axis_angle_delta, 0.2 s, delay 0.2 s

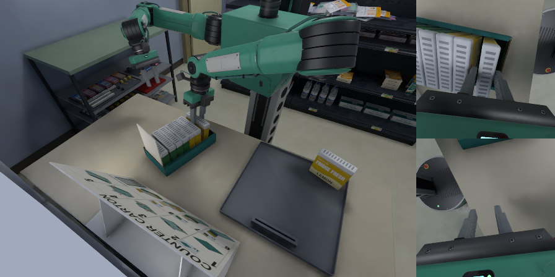R 454 -283 159, 4 35 -94, 100 -7 1, 34. L 456 -9 107, 14 -1 -99, -99 6 -14, 33. Base. Camera 875 440 617, -51 -48 -71, -68 73 -1

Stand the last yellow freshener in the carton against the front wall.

right position: 0.0 0.0 0.0
left position: -0.2 0.0 2.1; rotation: 0.92 -0.39 0.06 0.2; gripper: 3.3
base: 0.0 0.0 0.0
